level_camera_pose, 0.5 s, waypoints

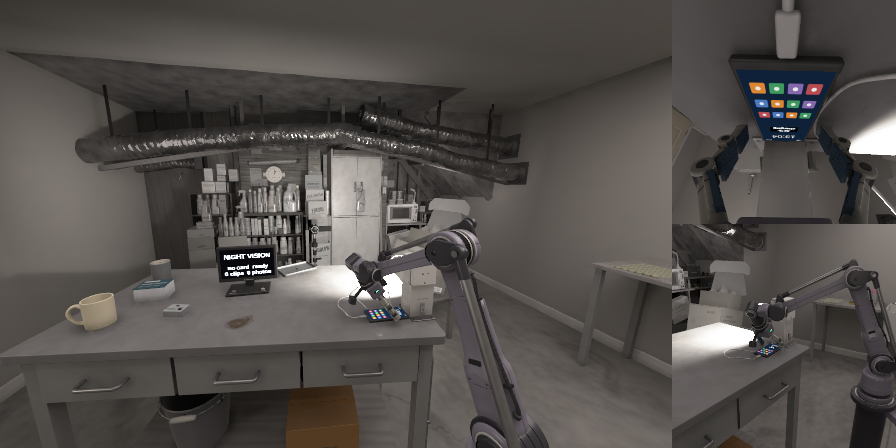R 199 445 750, 58 81 10, -17 0 99, 90. Camera 465, 0 17 99, 100 0 0
R550611438558581510483500599090

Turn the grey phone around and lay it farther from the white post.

R547611437
